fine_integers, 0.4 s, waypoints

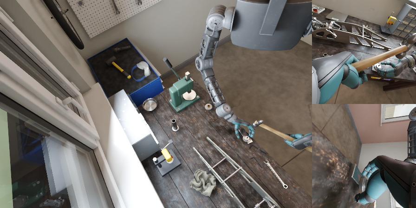R 422 50 27, 67 36 -65, -42 91 8, 58, tips 15 10 125, 21 82 125, 4 85 125, -13 84 122. L 420 237 160, -51 -53 -67, -86 38 34, 0, tips 11 -59 111, 20 -40 110, 5 -39 70, -9 -37 63. Base. Camera 968 -103 1243, -43 -35 -83, -36 91 -20
42237,5039,2738,-4514,22494,3108,5801,1489,1014,12470,2127,8176,12534,373,8453,12520,-1258,8414,12181,41999,23666,15983,13982,-18481,1661,0,1131,-5860,11104,2019,-4043,10963,525,-3903,7005,-913,-3676,6316,0,0,0

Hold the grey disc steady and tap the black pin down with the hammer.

43630,6158,2718,-4543,22490,3031,5778,1480,1007,12468,2134,8453,12504,371,8332,12518,-1261,8384,12180,42096,23716,16201,13884,-18430,1808,0,1648,-7904,9521,1932,-3334,10525,608,-3648,6819,-884,-4029,6168,-30,-15,4
